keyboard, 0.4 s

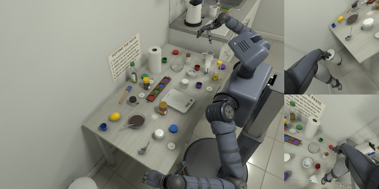R 411 849 1327, 0 100 0, -66 0 75, 96, tips 15 -12 123, 21 106 124, 4 106 125, -13 107 122, -28 104 102. L 2 1041 353, 0 100 0, 80 0 -59, 96, tips 15 12 123, 21 -106 124, 4 -103 126, -13 -105 122, -28 -104 103. Base. Camera 1957, -5 73 68, 100 7 0

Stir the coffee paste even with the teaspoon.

L> x25 index -4 0 0 middle 3 50 -49 ring 3 60 -53 little 7 65 -41
